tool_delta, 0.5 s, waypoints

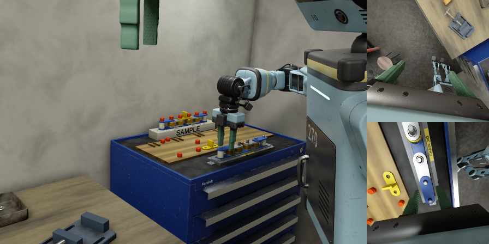R 173 400 1218, 1 100 0, 67 -1 -74, 40. L -55 19 497, 0 100 0, 11 0 99, 110. Base. Camera 1418, 1 26 97, 100 -6 0

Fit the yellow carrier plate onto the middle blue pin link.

R520431479500500501500 L500500500 B500500500
